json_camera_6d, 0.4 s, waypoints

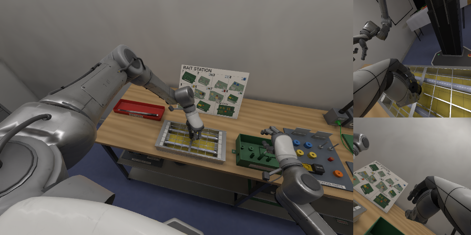R 388 91 646, 7 -6 100, 7 -100 -7, 25, tips 15 30 134, 26 71 136, 7 71 136, -11 44 71. L 88 98 811, 2 66 75, -54 -63 57, 23, tips 15 -29 134, 25 -69 135, 6 -67 135, -11 -47 60. Base. Head 24 49. Camera 761, 0 -66 -75
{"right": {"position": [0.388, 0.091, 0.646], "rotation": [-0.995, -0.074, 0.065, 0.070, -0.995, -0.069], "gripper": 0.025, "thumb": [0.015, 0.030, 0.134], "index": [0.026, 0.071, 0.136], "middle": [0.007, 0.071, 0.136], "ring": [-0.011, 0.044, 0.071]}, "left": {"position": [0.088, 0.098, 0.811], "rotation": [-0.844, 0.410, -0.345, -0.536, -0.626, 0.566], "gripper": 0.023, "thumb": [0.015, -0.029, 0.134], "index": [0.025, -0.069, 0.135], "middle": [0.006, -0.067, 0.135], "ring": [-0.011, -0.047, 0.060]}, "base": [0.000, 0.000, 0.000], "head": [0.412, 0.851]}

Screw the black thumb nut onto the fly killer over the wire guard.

{"right": {"position": [0.388, 0.091, 0.646], "rotation": [-0.995, -0.073, 0.066, 0.068, -0.995, -0.069], "gripper": 0.025, "thumb": [0.015, 0.030, 0.133], "index": [0.026, 0.071, 0.135], "middle": [0.007, 0.072, 0.136], "ring": [-0.011, 0.044, 0.071]}, "left": {"position": [0.086, 0.101, 0.811], "rotation": [-0.950, -0.233, 0.208, 0.312, -0.709, 0.633], "gripper": 0.008, "thumb": [0.013, -0.045, 0.130], "index": [0.024, -0.060, 0.133], "middle": [0.006, -0.061, 0.132], "ring": [-0.011, -0.047, 0.060]}, "base": [0.000, 0.000, 0.000], "head": [0.411, 0.851]}
